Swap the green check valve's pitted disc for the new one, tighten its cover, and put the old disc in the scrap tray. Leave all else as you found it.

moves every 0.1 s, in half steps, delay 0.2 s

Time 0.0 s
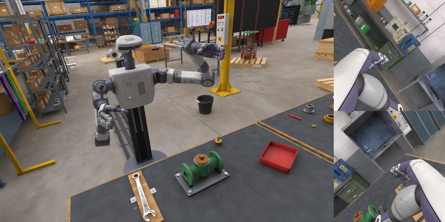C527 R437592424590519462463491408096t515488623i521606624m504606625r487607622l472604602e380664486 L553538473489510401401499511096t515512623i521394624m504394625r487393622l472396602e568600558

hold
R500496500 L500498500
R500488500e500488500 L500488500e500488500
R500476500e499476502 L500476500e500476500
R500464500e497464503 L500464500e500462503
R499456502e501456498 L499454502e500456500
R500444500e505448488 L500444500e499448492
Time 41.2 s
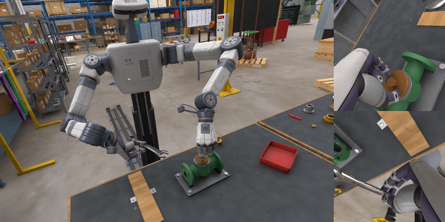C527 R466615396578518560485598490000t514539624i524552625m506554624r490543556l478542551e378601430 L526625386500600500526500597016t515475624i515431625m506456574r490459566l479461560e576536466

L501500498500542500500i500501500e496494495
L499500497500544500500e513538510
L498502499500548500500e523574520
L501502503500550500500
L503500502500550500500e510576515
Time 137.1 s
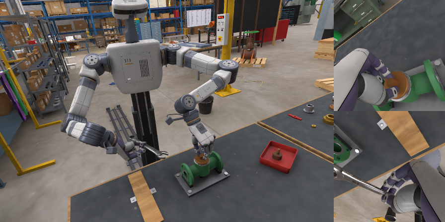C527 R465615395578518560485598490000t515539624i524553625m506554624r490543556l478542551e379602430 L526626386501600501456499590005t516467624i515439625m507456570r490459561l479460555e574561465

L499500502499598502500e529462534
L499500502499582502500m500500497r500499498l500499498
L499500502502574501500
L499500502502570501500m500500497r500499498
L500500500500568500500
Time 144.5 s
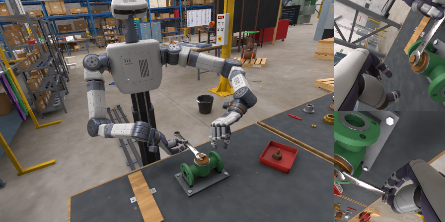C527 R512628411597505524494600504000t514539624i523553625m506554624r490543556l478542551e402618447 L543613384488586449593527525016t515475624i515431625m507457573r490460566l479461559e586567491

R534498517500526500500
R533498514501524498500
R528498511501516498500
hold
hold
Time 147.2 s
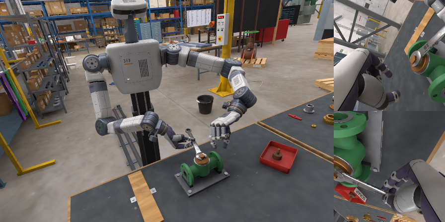C527 R519628413600504495496600505000t514539624i523553625m506554624r490543556l478542551e406623457 L543612384488586449593527525016t515475624i515431625m507457573r490460566l479461559e586567491

R495500497500486500500
R497498498500492500500
R496500503
R494500506
R493500512
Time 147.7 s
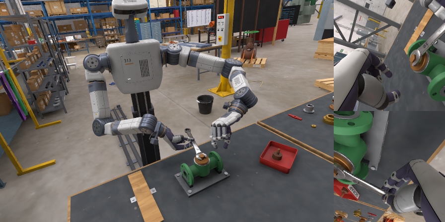C527 R518627413600504505496600505000t514539624i523553625m506554624r490543556l478542551e404621452 L544613384488585449593528525016t515475624i515431625m507457573r490460566l479461559e586567491

hold
hold
R499500502
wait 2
R496500507 L485492503501500498500t499507500i500493500
R493500517 L469486506502502497500
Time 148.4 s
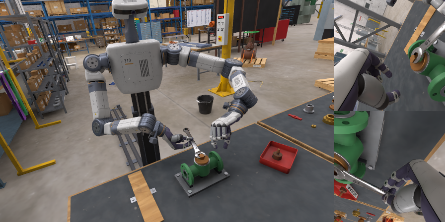C527 R517628415600504505496600505000t514539624i523553625m506554624r490543556l478542551e403621454 L543613384488585449593528525016t515475624i515431625m507457573r490460566l479461559e586567491

R488500525 L458480509503504495500t500506500
R485494531 L453480510504504493500
R481482530 L448476510502504492500
R479468525 L446472511502506492500
R465464510498498499500 L440468512500506491500
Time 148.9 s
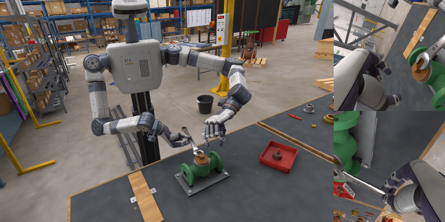C527 R515627420600504505496600505000t514539624i523553625m506554624r490543556l478542551e400623457 L535609386491587451594523524027t515482624i515424625m507457574r490460566l479461559e586564489

R448468491498496499500 L434468516498506492500
R429482467498494499500 L428470517496506491500e498478483
R421494449497494498500 L424472517496506491500e497476480
R422502435499494497500 L420480520496504491500
R425504426503496499500 L419490521495504493500
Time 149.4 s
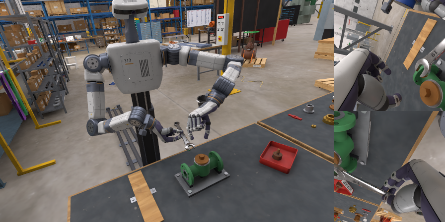C527 R503620419600504507496600504000t514539624i523553625m506554624r490543556l478542551e389621455 L519601389495587451597516519027t515482624i515424625m507457574r490460566l479461559e586559485

R433506419508496502500 L418502523495502493500
R440508414513496505500 L420510524497502494500
R447512415519496506500 L418516523497500494500
R449516419521498507500 L421520522498500495500
R450520429523502508500 L421524522498500495500
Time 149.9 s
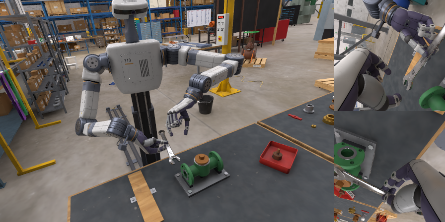C527 R485622400599505512494599510000t514539624i523553625m506554624r490543556l478542551e381615446 L499601395500585447598510516027t515482624i515424625m507457574r490460566l479461559e582559477

R453522437523504508500 L424526522
R450526449524504506500 L424530522500498496500e462528453
R448526457522504505500 L429530520500498496500
R448526466520506505500 L432528519500500496500
R452526475518506505500 L435526518500500496500
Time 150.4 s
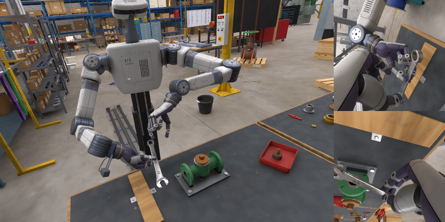C527 R474627385599508512489595528000t514539624i523553625m506554624r490543556l478542551e382610439 L482606399504585447598506516027t515482624i515424625m507457574r490460566l479461559e575564468

R458526481514504503500 L440526517
R466526483512504502500 L447524516501498498500
R476530486508504502500 L454522513502498497500
R485532494505502503500 L459520512
R492530498 L462518511499500497500
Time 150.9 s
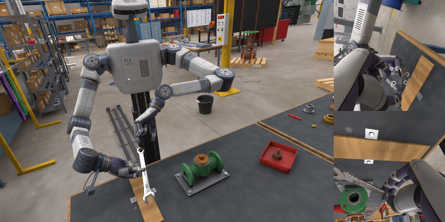C527 R462634378599509509488589543000t514539624i523553625m506554624r490543556l478542551e380608436 L465614404507585448598503518027t515482624i515424625m507457574r490460566l479461559e562573458

R497524501 L466514511
R500514500500500500500 L477508508
hold
hold
hold
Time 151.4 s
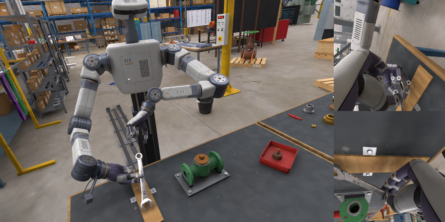C527 R461640377599510509487589545000t514539624i523553625m506554624r490543556l478542551e381608437 L458617406509585448598501518027t515482624i515424625m507457574r490460566l479461559e557577455

hold
L500514491501500498500
L502528480
R500500500 L500536475
L502536476
L501532478
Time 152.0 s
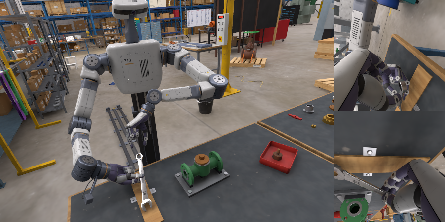C527 R461640377599510509487589545000t514539624i523553625m506554624r490543556l478542551e381608437 L458620405509585448598500518027t515482624i515424625m507457574r490460566l479461559e556578455

L502530480
L502524485
L502520488501500498500
L501512494
hold
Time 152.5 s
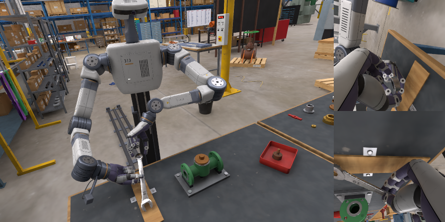C527 R461640377599510509487589545000t514539624i523553625m506554624r490543556l478542551e381608437 L458628399509585448598500518027t515482624i515424625m507457574r490460566l479461559e554581455

hold
hold
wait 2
Lt500495500i500506500
hold
Lt500495500i500506500
